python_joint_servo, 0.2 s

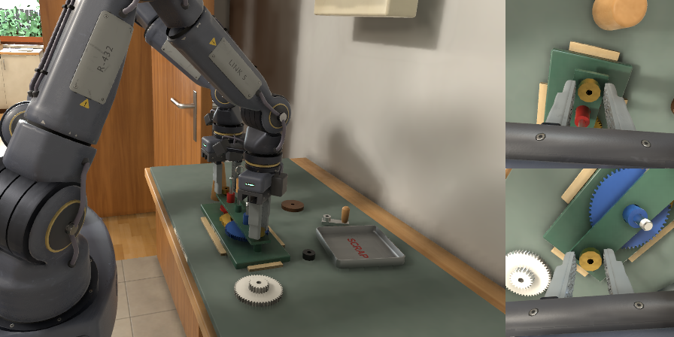R joints -46 40 -37 105 5 48 58, 437 -97 957, 0 0 -100, 72 69 0, 31. L joints -7 35 11 102 -32 54 -49, 453 121 958, 0 0 -100, 100 6 0, 31. Torso joints 543. Base. Camera 106 -772 1330, 40 86 -32, 91 -40 5
right.servo_j([-0.812, 0.694, -0.653, 1.824, 0.085, 0.829, 1.008])
right.gripper.move(0.031)
left.servo_j([-0.122, 0.603, 0.193, 1.783, -0.562, 0.951, -0.852])
left.gripper.move(0.031)
torso.move(0.543)
base.move(0.000, 0.000, 0.000)

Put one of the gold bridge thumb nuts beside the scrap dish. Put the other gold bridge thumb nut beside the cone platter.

right.servo_j([-0.906, 0.749, -0.797, 1.824, 0.229, 0.844, 1.428])
left.servo_j([-0.035, 0.615, 0.311, 1.785, -0.636, 0.981, -1.336])
